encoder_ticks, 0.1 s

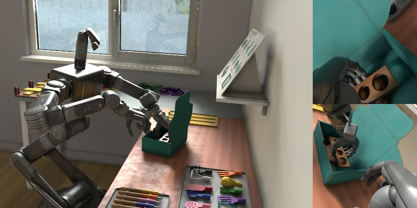R joints 88 64 -69 112 89 -56 2, 514 -202 136, 12 13 -98, 70 70 17, 50, tips 15 14 124, 24 79 125, 6 79 125, -10 40 66, -22 39 60. L joints 76 12 -68 92 32 -93 66, 573 -15 38, 3 0 -100, -100 1 -3, 42, tips 15 -18 124, 21 -75 125, 4 -75 125, -13 -75 122, -28 -71 109. Torso joints 193. Base. Camera 1130 -1482 731, -37 88 -30, 92 40 4
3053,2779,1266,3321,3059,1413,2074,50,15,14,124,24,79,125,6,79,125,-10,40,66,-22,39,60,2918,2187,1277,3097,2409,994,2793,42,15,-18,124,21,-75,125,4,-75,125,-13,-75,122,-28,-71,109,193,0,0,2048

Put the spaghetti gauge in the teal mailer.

3052,2779,1266,3321,3059,1414,2073,50,15,15,125,24,80,125,7,80,125,-10,40,67,-22,39,60,2907,2189,1272,3095,2399,1005,2795,27,15,-47,116,21,-57,121,4,-66,123,-12,-70,121,-28,-71,109,193,0,0,2048
